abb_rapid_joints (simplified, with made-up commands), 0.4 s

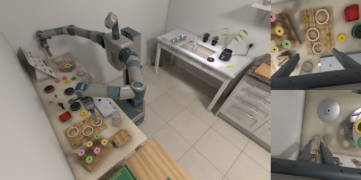R joints 91 73 -90 57 -90 90 -16, 547 -760 89, 0 0 -100, -1 100 0, 30. L joints 103 61 -94 101 -82 96 -139, 581 403 178, 0 0 -100, 0 -100 0, 128. Torso joints 683. Base. Camera 705 1057 1048, -44 -53 -72, -77 64 0
T_ROB_R: MoveAbsJ [90.5,72.7,-90.5,57.4,-89.8,90.2,-15.6], v10, fine, tool0;
T_ROB_R: g_MoveTo 30.4;
T_ROB_L: MoveAbsJ [103.1,60.7,-94.2,101.3,-82.4,95.8,-139.3], v10, fine, tool0;
T_ROB_L: g_MoveTo 128.0;
Set_torso [683.4];
Set_base [0.0,0.0,0.0];

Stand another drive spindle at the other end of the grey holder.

T_ROB_R: MoveAbsJ [89.4,72.9,-90.5,57.7,-89.3,88.9,-15.5], v30, fine, tool0;
Set_base [-0.1,0.0,0.0];
